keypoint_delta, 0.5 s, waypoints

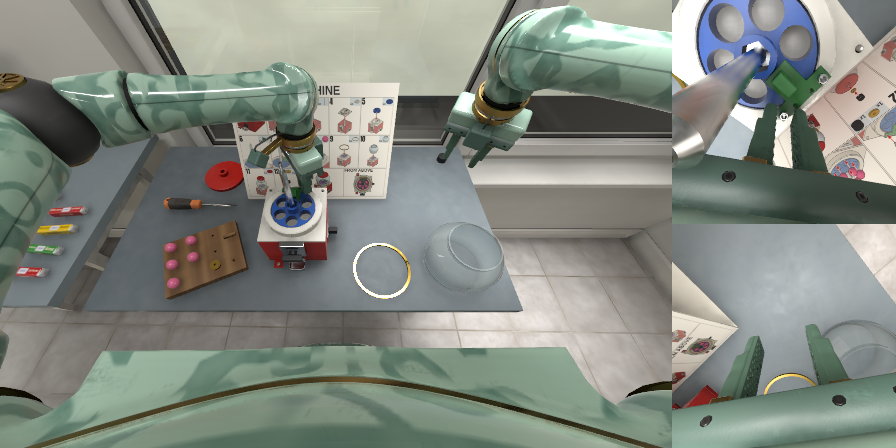R 262 334 358, 11 98 19, 87 0 -50, 42. L -73 405 342, -2 100 -1, -50 0 87, 15. Base. Head 0 60. Camera 557, 0 86 50, 100 0 0

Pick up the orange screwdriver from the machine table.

R500500500 L497480504485500527515500473 B500500500
